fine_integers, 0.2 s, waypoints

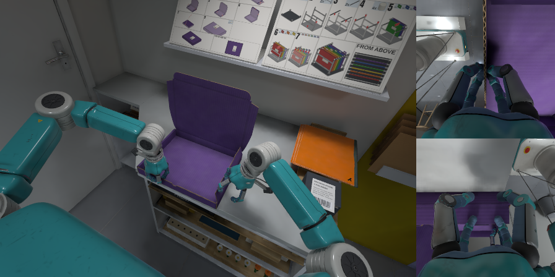R 503 -135 72, -1 34 -94, -72 65 24, 55, tips 0 -34 123, 34 0 123, 0 34 123, -34 0 123. L 442 129 24, 1 1 -100, 69 72 1, 0, tips 0 7 122, 6 0 123, 0 -7 122, -8 0 123. Base. Camera 78 -230 678, 68 31 -67, 46 -89 6
50317,-13481,7234,-11611,27429,4840,5483,0,-3442,12309,3416,0,12278,0,3381,12279,-3369,0,12309,44189,12864,2401,11715,29095,138,8,0,677,12191,638,0,12287,0,-671,12198,-809,0,12278,0,0,0

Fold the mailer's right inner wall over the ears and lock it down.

50242,-11306,6967,-11726,27685,4114,5569,0,-3448,12307,3409,0,12266,0,3452,12302,-3465,0,12326,44040,12902,2059,11773,29150,143,0,0,-2272,9566,-3473,0,7809,0,3113,8204,3241,0,7903,19,0,0
